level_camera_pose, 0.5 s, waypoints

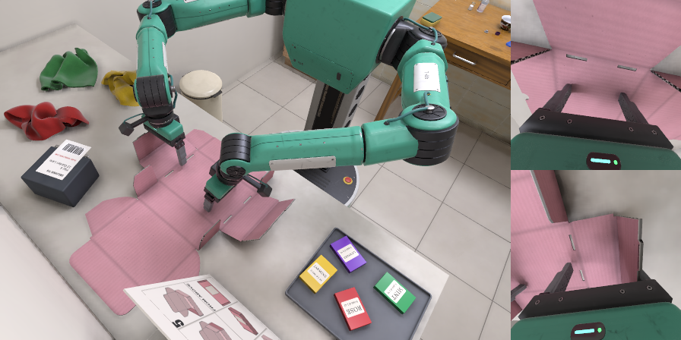R -196 711 597, 5 100 -5, -78 7 63, 93. L -44 720 466, -19 97 15, -61 0 -79, 92. Base. Camera 737, 5 79 61, 100 -6 0
R451678399505600495422507563093 L489680367481597515439500421092 B500500500

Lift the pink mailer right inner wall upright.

R454665396520597483425526561092 L489683367481597515438500421092
